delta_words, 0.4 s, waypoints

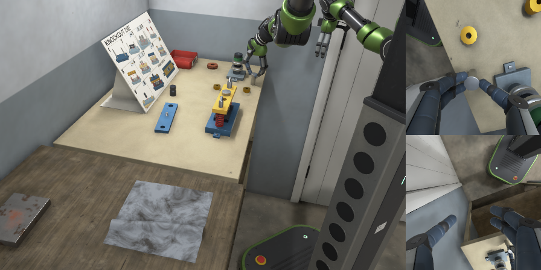R 532 504 1418, -1 100 0, -50 0 -87, 60, tips 0 -39 145, 12 38 146, -12 38 146. L 250 614 1416, 0 100 0, -80 0 60, 19, tips 0 18 145, 12 -18 146, -12 -19 146. Base. Camera 671, 2 56 83, 100 -4 0

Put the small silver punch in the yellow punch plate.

R right 0 open 1t500500500i500500500m500500500 L left 1 up 53 near 15 ccw 1 close 15t500491496i500509497m500509497 B500500500
